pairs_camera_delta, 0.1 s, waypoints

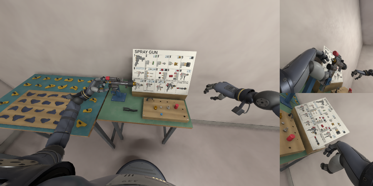R 419 10 560, 4 31 95, -51 -81 28, 30, tips 15 24 125, 24 69 126, 6 69 125, -10 40 66, -22 39 59. L -205 -48 588, 100 7 -5, -7 99 -8, 32, tips 16 -24 124, 24 -70 125, 6 -70 125, -10 -40 63, -22 -40 57. Base. Camera 1393, 0 -67 -74

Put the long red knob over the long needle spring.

R: position x=-1 y=+0 z=-1 rotation rx=-0.5 ry=+0.2 rz=+0.4 grip=+1 thumb thumb_x=+0 thumb_y=+0 thumb_z=+0 index index_x=-1 index_y=+1 index_z=+0 middle middle_x=+0 middle_y=+0 middle_z=+0 ring ring_x=+0 ring_y=+0 ring_z=+0 little little_x=+0 little_y=+0 little_z=+0 | L: position x=-25 y=+12 z=-15 rotation rx=+1.0 ry=-4.8 rz=+5.1 grip=+1 thumb thumb_x=-1 thumb_y=+1 thumb_z=+0 index index_x=+0 index_y=+0 index_z=+1 middle middle_x=+0 middle_y=-1 middle_z=+0 ring ring_x=+0 ring_y=+0 ring_z=+2 little little_x=+0 little_y=+0 little_z=+2 | base forward=+0 left=+0 turn_left=+0.0
